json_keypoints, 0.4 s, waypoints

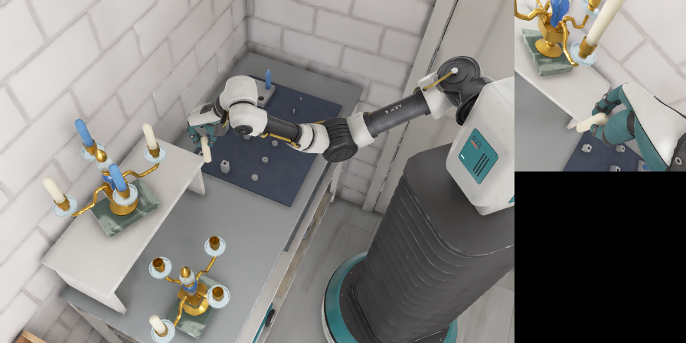R 625 -366 317, 2 2 -100, 80 -59 1, 13, tips 15 33 125, 24 60 126, 6 61 125, -10 42 56, -22 41 51. Base. Camera 730 417 1272, -18 -55 -82, -95 32 -1
{"arm": {"points": [622.3, -368.3, 437.2, 611.7, -356.7, 317.1, 638.2, -376.2, 317.3], "thumb": [14.8, 32.6, 124.7], "index": [24.2, 59.9, 126.2], "middle": [6.1, 61.0, 125.4], "ring": [-9.8, 42.0, 56.1], "little": [-21.6, 41.4, 51.0]}, "base": [0.0, 0.0, 0.000]}

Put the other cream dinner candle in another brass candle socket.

{"arm": {"points": [620.3, -367.6, 437.2, 615.0, -359.8, 317.1, 631.1, -371.7, 317.3], "thumb": [16.0, 44.8, 121.6], "index": [22.8, 52.6, 123.7], "middle": [6.0, 55.8, 123.5], "ring": [-10.0, 41.8, 56.2], "little": [-21.1, 40.8, 51.3]}, "base": [-10.6, 72.1, 0.180]}
